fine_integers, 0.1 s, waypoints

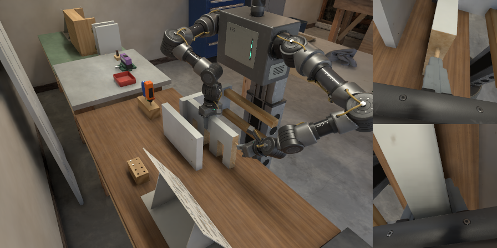R 336 63 140, 0 0 -100, 100 0 0, 35. L 336 291 161, 1 -82 -58, -100 -1 0, 0. Base. Camera 997 930 937, -42 -69 -59, -85 52 -1
33600,6319,13985,22175,22231,-19,3495,33597,29054,16084,16589,-16384,8613,0,0,0,0

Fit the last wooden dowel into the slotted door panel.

33439,7594,13985,22239,22191,62,2488,33576,26741,16079,16466,-16456,8504,14,0,1,-2
